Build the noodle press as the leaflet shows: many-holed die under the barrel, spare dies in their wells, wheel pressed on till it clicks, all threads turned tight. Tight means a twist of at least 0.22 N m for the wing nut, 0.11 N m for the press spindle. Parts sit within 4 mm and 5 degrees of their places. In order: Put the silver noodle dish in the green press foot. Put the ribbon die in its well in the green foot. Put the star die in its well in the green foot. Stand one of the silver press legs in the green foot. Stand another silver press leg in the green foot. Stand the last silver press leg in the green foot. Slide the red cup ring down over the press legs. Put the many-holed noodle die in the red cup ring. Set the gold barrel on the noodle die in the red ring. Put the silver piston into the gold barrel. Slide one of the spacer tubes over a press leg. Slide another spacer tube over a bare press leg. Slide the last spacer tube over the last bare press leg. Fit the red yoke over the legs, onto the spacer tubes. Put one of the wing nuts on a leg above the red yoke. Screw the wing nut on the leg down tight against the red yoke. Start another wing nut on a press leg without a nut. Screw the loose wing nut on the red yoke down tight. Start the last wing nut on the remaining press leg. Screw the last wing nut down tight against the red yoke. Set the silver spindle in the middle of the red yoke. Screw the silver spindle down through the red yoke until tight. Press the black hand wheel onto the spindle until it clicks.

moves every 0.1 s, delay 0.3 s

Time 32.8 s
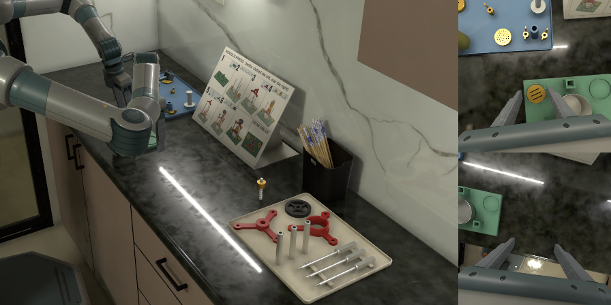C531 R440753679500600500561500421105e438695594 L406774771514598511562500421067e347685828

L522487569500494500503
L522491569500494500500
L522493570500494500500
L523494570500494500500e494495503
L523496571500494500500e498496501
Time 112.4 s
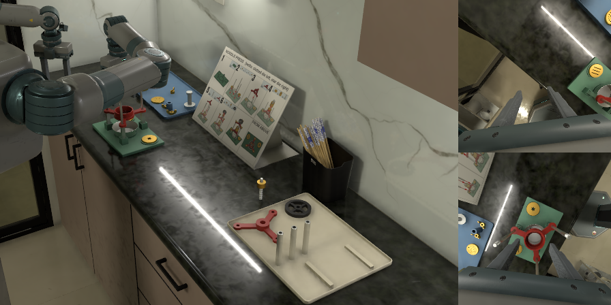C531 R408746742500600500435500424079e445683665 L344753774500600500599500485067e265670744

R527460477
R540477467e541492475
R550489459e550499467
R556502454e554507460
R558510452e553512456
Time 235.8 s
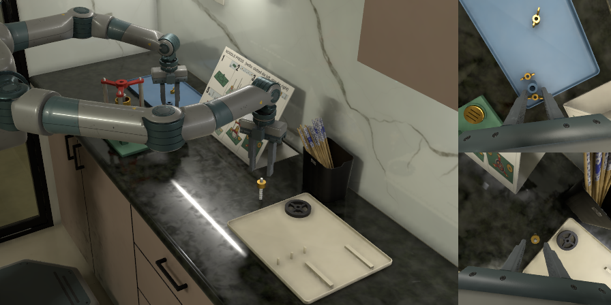C531 R526759647500600500589501454047e460691593 L445780787500600500598500521038e362700804

L519466474500480500500
L522465463500472500500
L519463458500466500500
L512463457500463499500
L503465458500462499500
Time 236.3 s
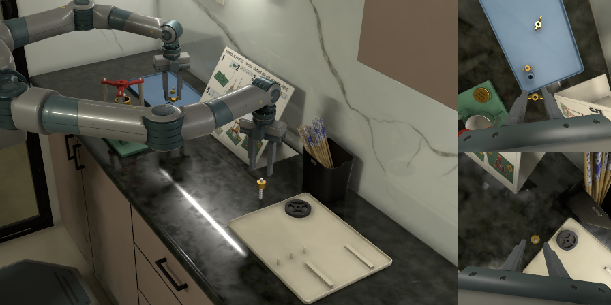C531 R526759647500600500589501454047e460691593 L449766782500600500594500534038e365691802

L498465460500462499500
L494466460500462500500
L491466460499461500500
L488466459499461500500
L485466460499461500500
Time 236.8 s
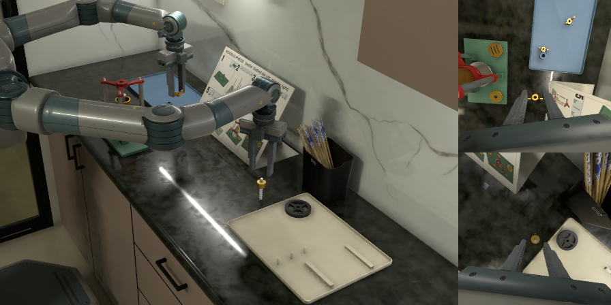C531 R526759647500600500589501454047e460691593 L453751765500600501565499576038e372683794

L482466461500461500500
L479467461500461500500
L477467462500461500500e500471490
L475468462499462500500
L474469464499462500500
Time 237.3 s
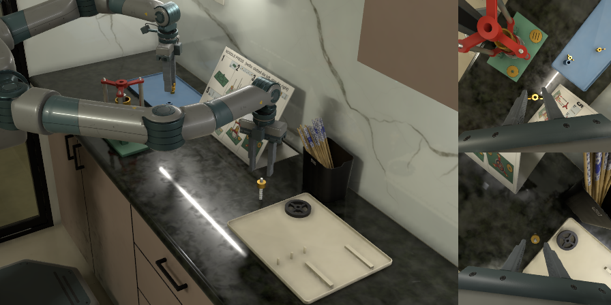C531 R526759647500600500589501454047e460691593 L449738749500600500516500599038e373673791

L472470465499461501500
L469471467499461501500
L467473469499461501500
L465475472500461500500
L463477475500461500500
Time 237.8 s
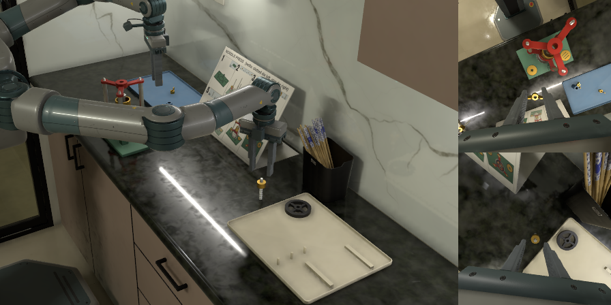C531 R526759647500600500589501454047e460691593 L439726734501600500463500593038e372661787

L458479479499462500500
L454482483499463500500
L450489492499468501500
L449495499499473501500
L459503504499481501500
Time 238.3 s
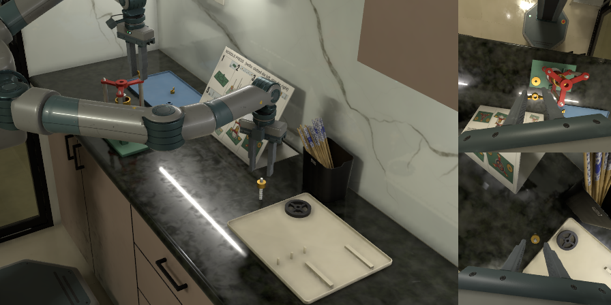C531 R526759647499600500589501454047e460691593 L425716723501600500420501560038e368649786

L472507505499488501500
L485509504500494501500
L493507502
L497505500
hold
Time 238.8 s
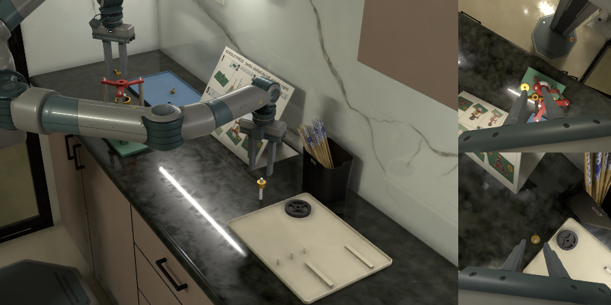C531 R526759647500600500589501454047e460691593 L409716722501600500406501533038e359643791

L498501500
hold
hold
hold
hold
L499505500
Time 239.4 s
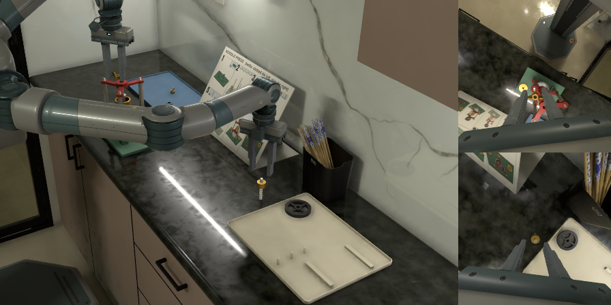C531 R526759647500600500589501454047e460691593 L408718722500600500405500532038e359643791

L499513500
L500524500
L500530501
L500528501
L500521500
L499513500
